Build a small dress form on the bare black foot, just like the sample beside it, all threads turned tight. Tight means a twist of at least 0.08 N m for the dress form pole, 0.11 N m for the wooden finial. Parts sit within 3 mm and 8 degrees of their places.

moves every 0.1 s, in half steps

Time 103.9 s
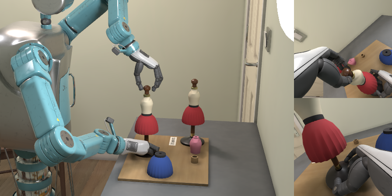C517 R499675661531550581594500465035t515512611i515581612m506544574e433634567 L500615662500600501400500496030t516476624i524431626m507431625e465537730

L500502500500392500500e538572433
Rt496500500 L500502500501398502500e537582438
L498502501501416502500e529576447
L498502501500440500500e519558466
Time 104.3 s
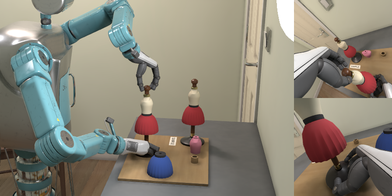C517 R499675661531550581594500465035t515512611i515581612m506544574e433634567 L500615662499600500424500435030t516476624i524431626m507431625e472552718

L498502501500464500500
hold
Ri499499501
hold
Rt497500501 L503502500
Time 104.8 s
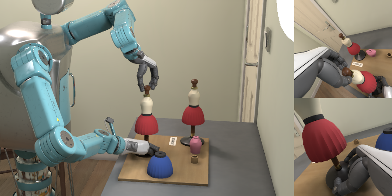C517 R499675661531550581594499465035t515512611i515581612m506544574e433634567 L499615662499600500431500428030t516476624i524431626m507431625e473556715

Lt499498500i500503500m500502500
L503500500t500495500i500506500m500505500e507514499
L504500499502500499500t500495500e507516502
L504500499t500496500i500505500m500505500e506514501
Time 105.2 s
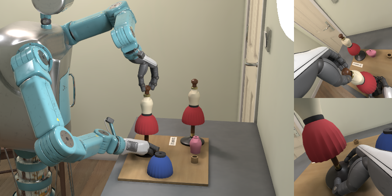C517 R499675661531550581594499465035t515512611i515581612m506544574e433634567 L500615662500600501431500428022t515473625i524436626m507435625e474558715

L503500500500502500500t500499500i500501500m500501500e505510503
Rt497501500 L503500500500512500500t500495499i499502499m500502499e506506511
L500500500500528500500t501491497i499504498m499503498
L502502499500554500500t501489497m499504498
